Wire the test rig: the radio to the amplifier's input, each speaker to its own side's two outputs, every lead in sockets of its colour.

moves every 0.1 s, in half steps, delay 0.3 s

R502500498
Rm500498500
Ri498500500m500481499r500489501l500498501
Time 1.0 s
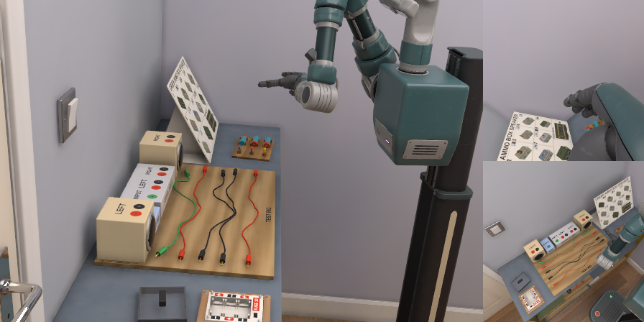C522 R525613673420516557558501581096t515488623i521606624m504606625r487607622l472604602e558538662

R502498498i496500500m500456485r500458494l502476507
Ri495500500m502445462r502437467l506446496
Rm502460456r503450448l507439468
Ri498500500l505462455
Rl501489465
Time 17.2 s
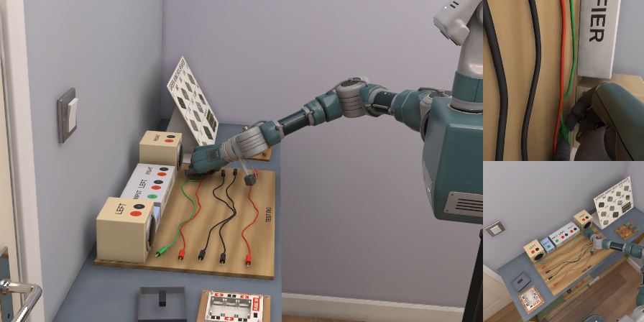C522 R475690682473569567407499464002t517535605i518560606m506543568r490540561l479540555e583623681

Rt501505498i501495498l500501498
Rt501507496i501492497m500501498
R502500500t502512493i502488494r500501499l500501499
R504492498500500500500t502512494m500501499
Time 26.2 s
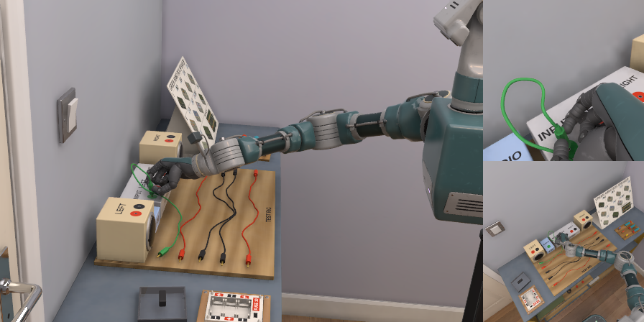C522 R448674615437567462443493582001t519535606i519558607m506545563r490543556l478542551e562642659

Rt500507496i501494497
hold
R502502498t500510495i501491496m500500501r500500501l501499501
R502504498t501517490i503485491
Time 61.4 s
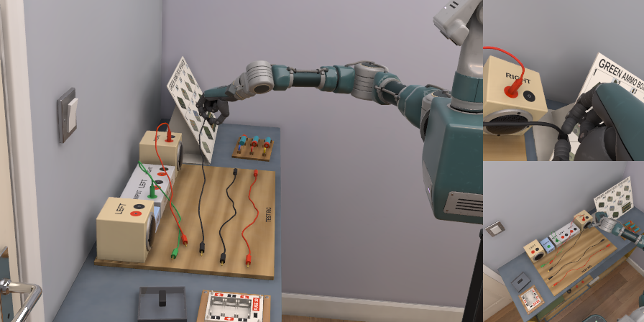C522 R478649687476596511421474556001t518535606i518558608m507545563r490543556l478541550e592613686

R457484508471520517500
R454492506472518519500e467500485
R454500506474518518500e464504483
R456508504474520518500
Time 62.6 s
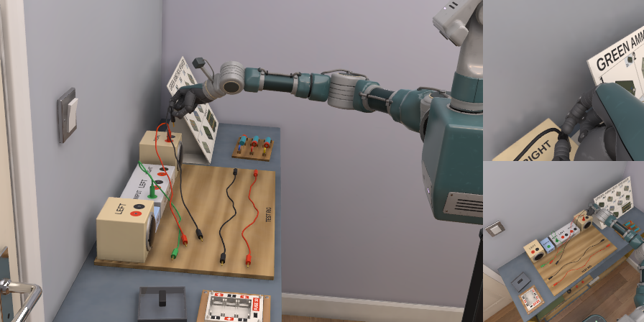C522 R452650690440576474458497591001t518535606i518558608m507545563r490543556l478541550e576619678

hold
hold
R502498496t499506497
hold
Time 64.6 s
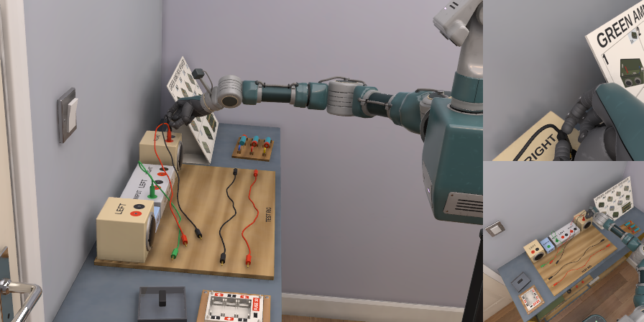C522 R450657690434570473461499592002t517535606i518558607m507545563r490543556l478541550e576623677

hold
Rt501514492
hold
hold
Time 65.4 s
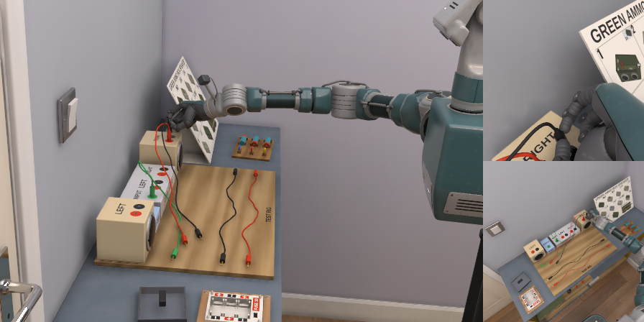C522 R451658690429566475462494592001t517536605i521558608m507545563r490543556l478541550e579626679

R506504499t501506498i500494496
R506502497i500498499
R504500496t500502500i500498501
Rt499498502i499501503m500499512r500497510l501498509
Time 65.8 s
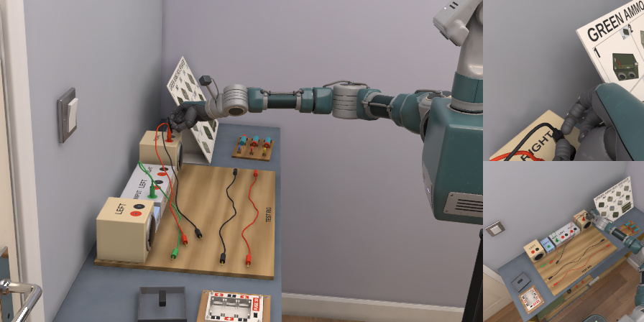C522 R452658690429566475462494592000t518539605i519554606m507545563r490543556l478541550e580626679

Rt500502502i500498502
hold
Rt500502499i500498499m499500502
Rt501503498i501496498m500500497r500500498l501500498
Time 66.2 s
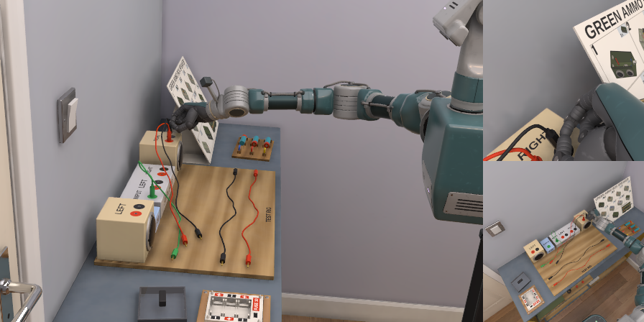C522 R452659690429566475462494592000t518540605i519553607m507544565r490542558l478541552e580626679

Rt500502498i500497498r500500497
Rr500500498
R502498498502498500500t500501499i500500499
R502498498504494498500t500495501i499505500m500500501r500500501l500500501
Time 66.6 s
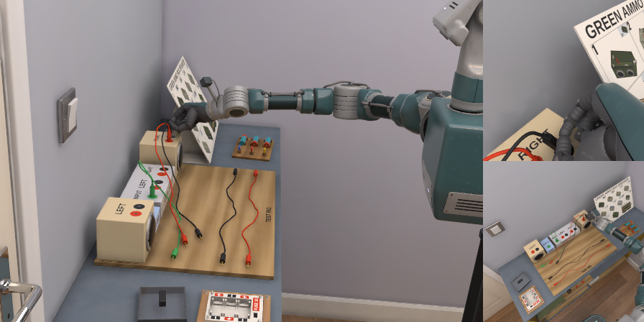C522 R452659690429566475462494592000t517541606i519552608m506543573r490540565l479539559e580626679

R502498498506488497500t500490501i498511500m499500502r500500502l500500502
R502496500506484495500t500489502i498512500
R502498498507480493500t500491501i499508500m500500502r500500502l500500502
R502498496509478493500t500496499
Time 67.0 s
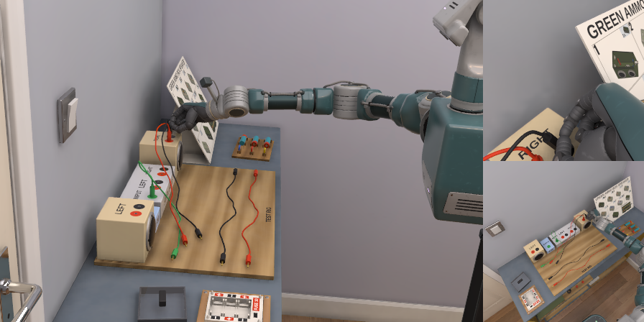C522 R452659690430567475460493591000t517540606i519553607m507544571r490540563l479539557e580626679

R502500496511476493500t500499499
R499496494511476493500
R495498490509480493500
R493498487508482495500
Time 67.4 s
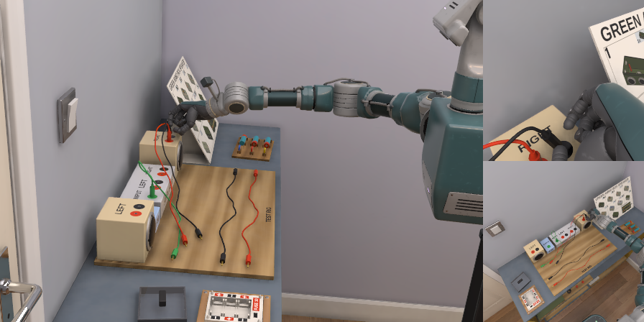C522 R452659690437571469448490585011t517528607i518565608m506543574r490540566l479539560e580624680

R493500487506486495500
R495500488504490498500
R497498488502494498500
R499498492
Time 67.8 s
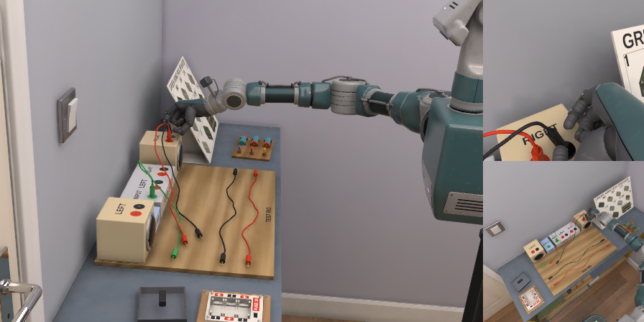C522 R451659689444576466436487575011t517529606i517565608m507543574r490540566l479539560e578622679

R499498494502500500500
R502498496
hold
hold
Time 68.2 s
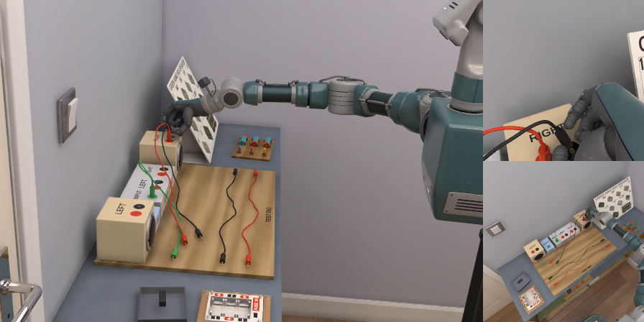C522 R450660687447577464432487572011t517529606i517565608m507543574r490540566l479539560e576622678

hold
hold
R504498496
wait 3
Rt500505500i500495500
R502498496
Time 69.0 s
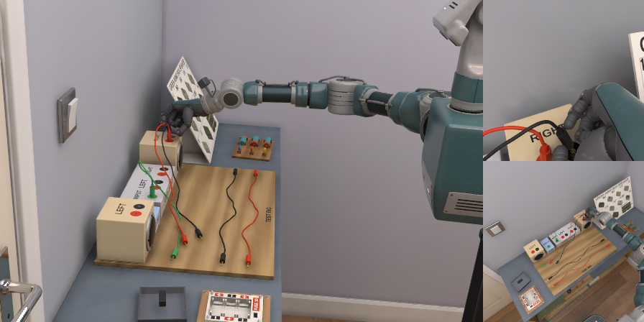C522 R450660687447577465432486572011t517529606i517565608m507543574r490540566l479539560e576622678

Ri500495500
R501498494i500495500
Rt500501500i500495500
Rt500502500i500495500
Rt500500499i500499499
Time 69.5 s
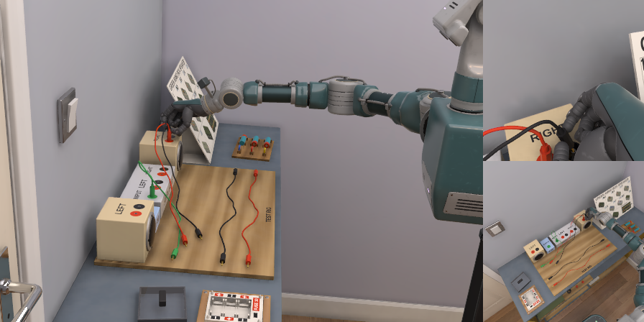C522 R450660687447577465432486572004t517533607i518560608m507543574r490540566l479539560e576622677

Rt501503497i501497497m500500498r500500498l500500498
Rt501505496i501495496m500500497r500500497
Rt501506497m500500497l501500497
Rt501506498i501493497m500500497r500500497
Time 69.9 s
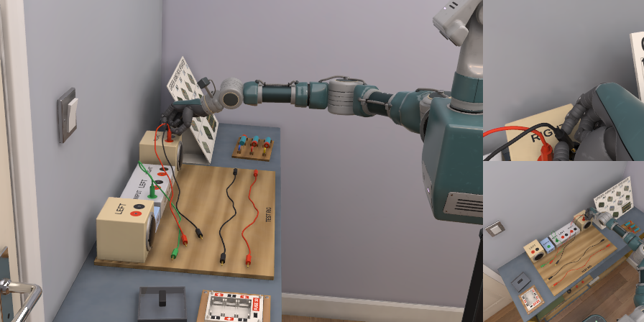C522 R450660687447577465432486572002t517533607i518557608m507543574r490540566l479539560e576622677

R504498498498502500500t501507497i502492496m500500497r500500497l501501497
R504498498496504502500t501508497i502491496m500500497
R506496499494510505500t501509496m500500497r500500497l500500498
R506496501493516507500i501491495m500500497l500500498
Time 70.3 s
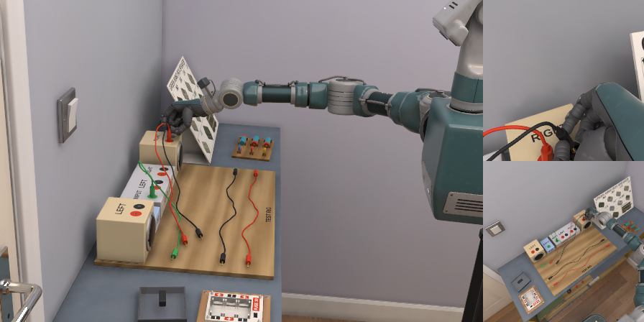C522 R450660687447577465432486572001t517535606i519557607m507544570r490540562l479539557e576622677

R508496503489520507500m500500497r500501497l500500498
R508498503487522509500
R509498505485522509500m500501498l500501498
R506500503487520507500m500501498r499501498e506502501
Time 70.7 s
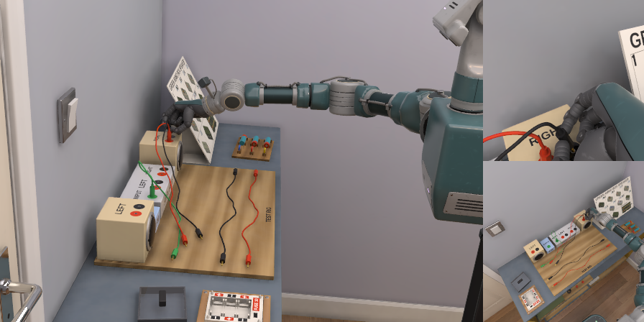C522 R450659687442574466438488578000t518535606i519557608m507544566r491540559l479540554e577623678

R506500501490514505500
R504504500496508502500
R504506500r500502499l500501499
hold
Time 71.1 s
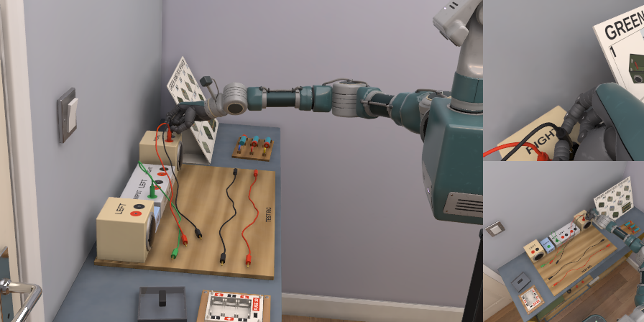C522 R451659689433567468451493587001t518535606i519557608m507545563r490541557l479541551e579624679

hold
R504498502
R505498506
R504500504
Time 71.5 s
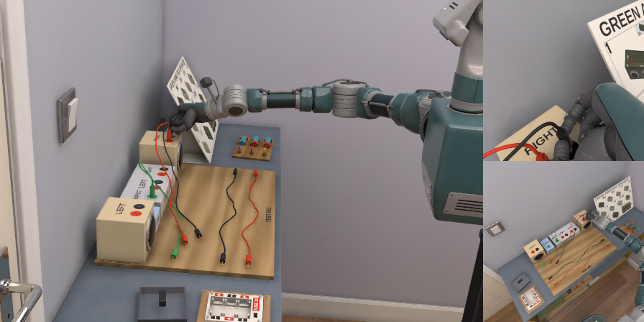C522 R451660689432566468453494588001t518535606i519557608m507545563r490543555l478542551e579625679

R504502502
R502506500
R502508500
hold
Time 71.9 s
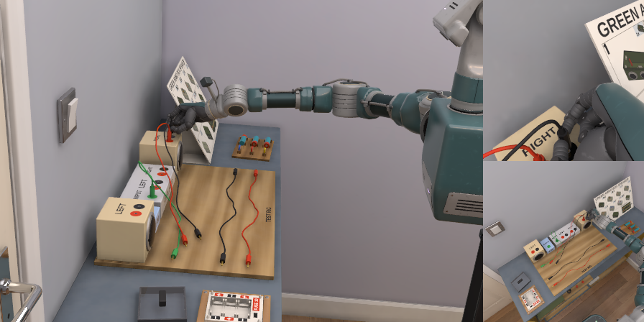C522 R451660690432566468453494588001t519534606i519556608m507545563r490543555l478542550e579625679

hold
hold
Rt499507497i501493496
R502496496t499502499i500497499
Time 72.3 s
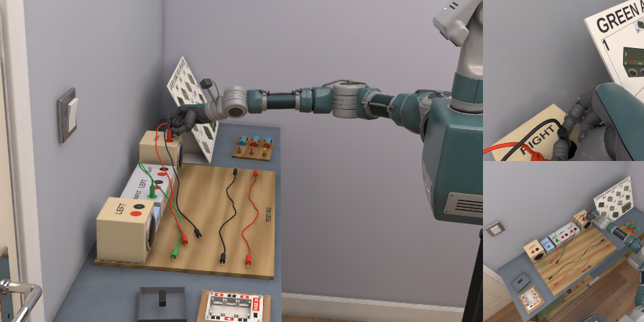C522 R451661690432566468453494588001t519534606i519556608m507545563r490543555l478542550e579625679

R502494496t500499500i500501500
R502490496t500499500
R502476496t500498500i500502500
R502462496t499504498i500496498m499499511r500497510l501497509
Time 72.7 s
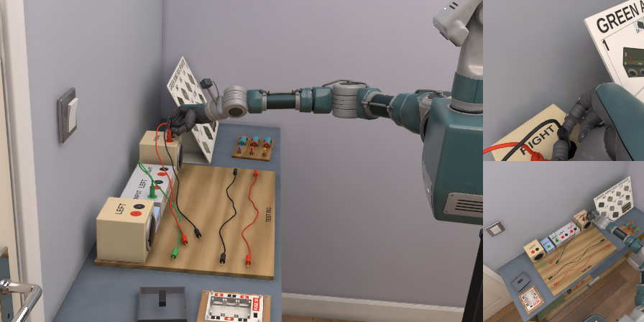C522 R451661690432566468453494588002t519534606i519557608m507545563r490543555l478542550e579625679

R502464496t500513494i502489494m500499509r500497508l501497507
R502476496t501520489i503483489m500500504r500499504l500499503
Rt502518490i503485490m500500497r500500497l500500498
Rt502516490i503485490
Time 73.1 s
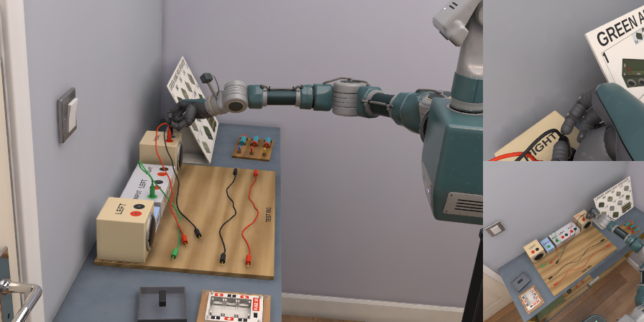C522 R451656690432566468453494588000t519535605i519556607m506543569r490541561l479540555e580624679

R501496494t502516490m500500497r500500497l501501498
R501500494t503518489i504483489m500500497r500501497l501501498
R502506496t503518488i504483488m500500497l501501498
R502510496t503519487i504482487m500500497r500501498l500501498
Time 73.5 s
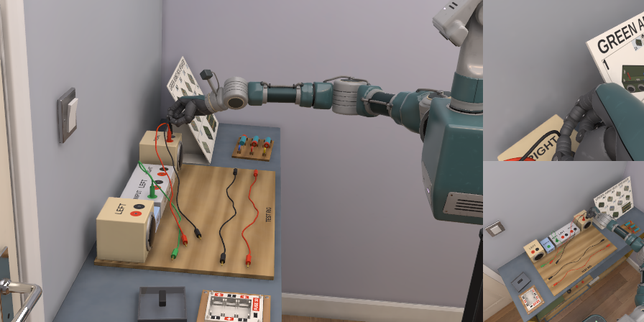C522 R451654690432566468453494588000t518540605i519552606m506543568r490540560l479539555e580623680

R502516496m500501498
R502522496m500501498r499501498
R504530496m500501499r499501499l500501499
R504536496
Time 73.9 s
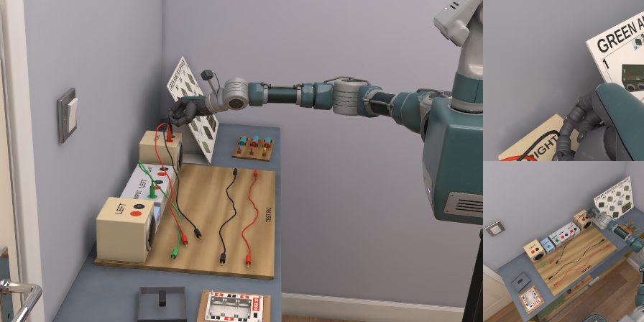C522 R451655690432566468453493588000t518540605i519552607m506544564r490542557l479541552e580623679

R502540496r500501499
R502542496
R501548494
R499546494
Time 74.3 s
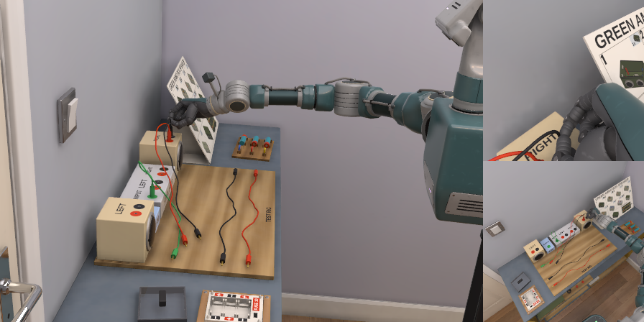C522 R452656690431565468453493588000t518540605i519552607m506545563r490542556l478542551e580624679

R499546494
hold
R497544492
hold
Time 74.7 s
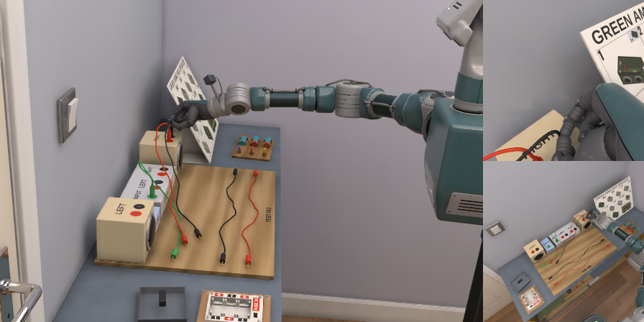C522 R452658690430564468453493588000t518540604i520552606m506545563r490543556l478542551e580625679

hold
R497548492
R497552492
Ri504482489
R497548492
R493528495
R491506495t502518490
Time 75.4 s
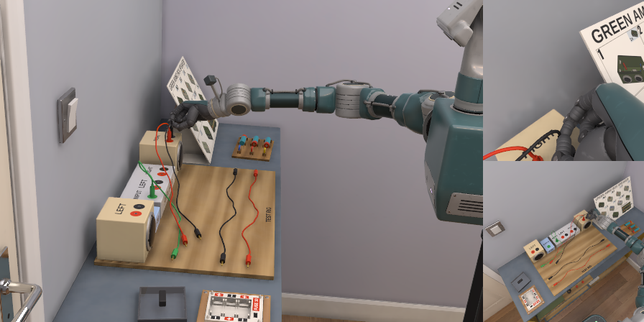C522 R452658690430564468453492588000t518541604i520552605m506545563r490543556l478542551e580626679

R491494495t501512494i502489494m500500502r500499502l500499501
R493490495t500498499i500504499m500500504r500498507l500499502
R497490494t499489502i498514501m500498508r500498506l501498507
R502490496t499488502i497516501m500499509l500498505e498492500
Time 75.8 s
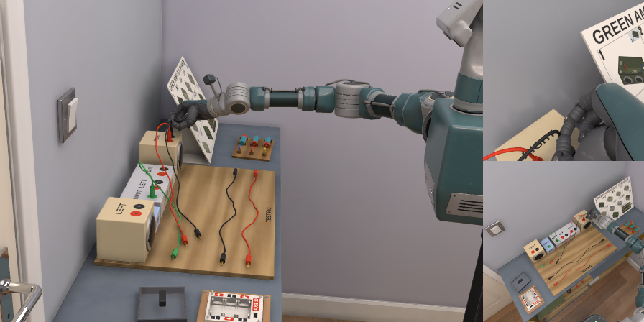C522 R452657690431565468453493588000t518541604i519551606m506545563r490543556l478542551e580625679

R508488497t500487503i498512502r500500502e504490504
R514488499t500493501i499504501m500500502r500500502l500500502
R526482496502494500500t500498500m500500501r500500502
R539472491502490500500t500501499i500499500r500500502l501500502
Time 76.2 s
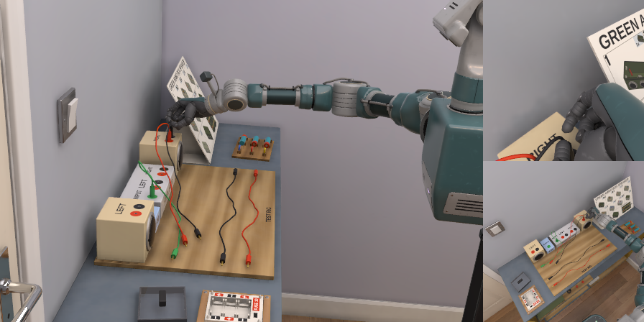C522 R451656690432566468452494588006t517532606i518563607m507543571r490541562l479540557e579624679

R556460477504482498500r500500502
R569456462506476495500
R573456445506470495500
R570466431505466493500
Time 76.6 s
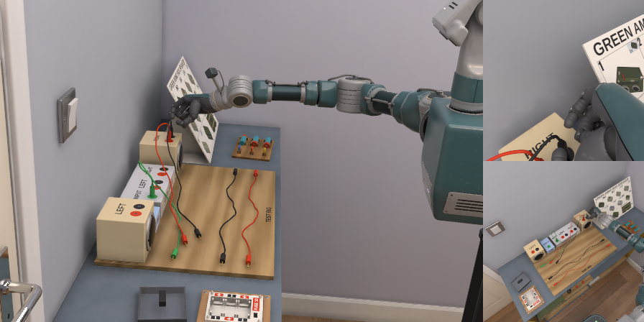C522 R455652689433567466450493586014t517526607i517567608m506543574r490541564l478539559e584622682

R563478418507464493500
R554488409508466495500
R545500402508466495500e521488506
R539508396507466493500
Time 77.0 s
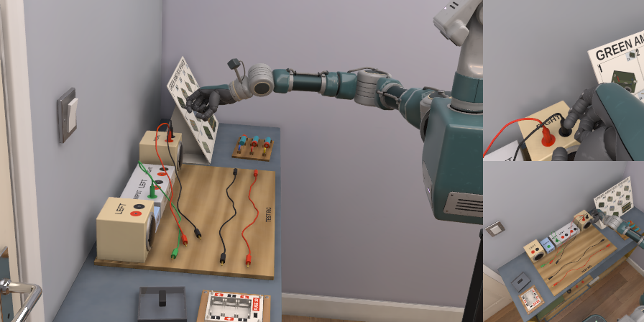C522 R470644680443570458434491575013t517527606i517567608m506543574r490541566l479539559e597617688

R531514395505466493500
R525520393505466493500
R517526394508464495500
R513528394508464495500
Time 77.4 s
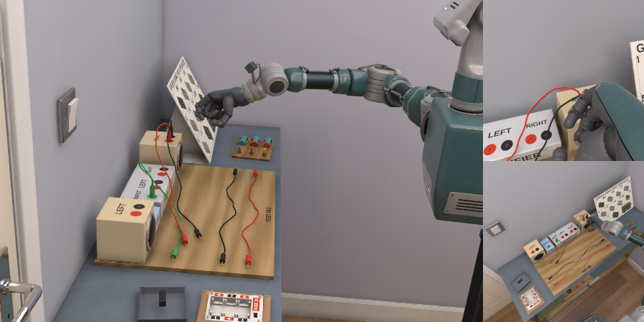C522 R480643660456575450418490556013t517527606i517567608m506543574r490541566l479539559e603615689

R507532393508466495500
R505534393508468495500
R501538396507468493500e444512479
R499542400507466493500e444510477
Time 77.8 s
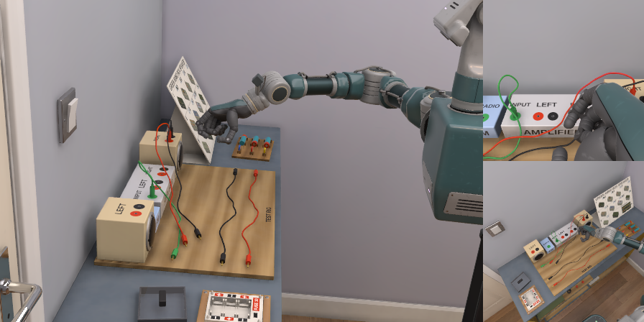C522 R484648639472579445407491534013t517527606i517567608m507543574r490541566l479539559e598617688

R497546402508466495500e439514471
R495554404508466495500
R494562414508468495500
R493566426506468495500
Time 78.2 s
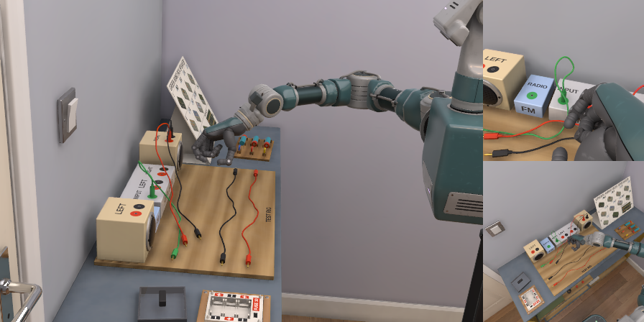C522 R485656618488582445401493511013t517527606i517567608m507543574r490541566l479539559e587619684

R495564444506470495500
R496558458506474495500
R498544474504482498500
R499526486502488500500
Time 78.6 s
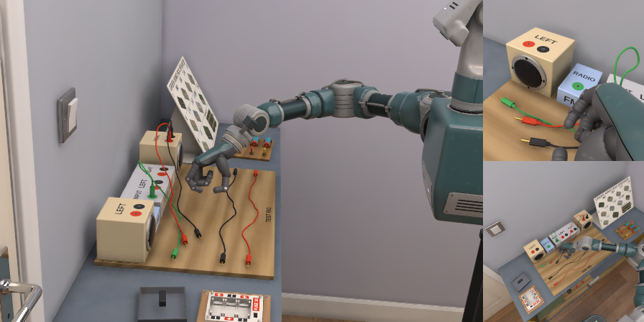C522 R484669600504585448401497487013t517527606i517567608m507543574r490541566l479539559e575625676

R501510494
hold
hold
hold
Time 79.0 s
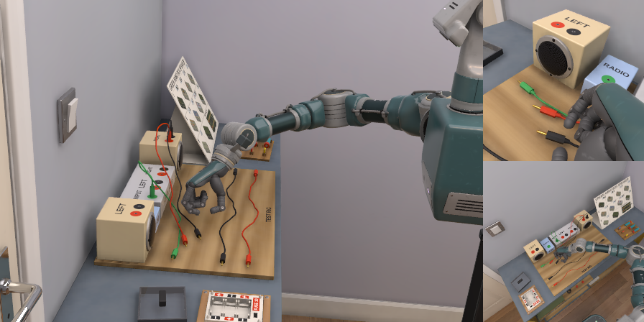C522 R483678594513586451404499473013t517527606i517567608m506543574r490541566l479539559e569630671

hold
hold
R500500500
hold
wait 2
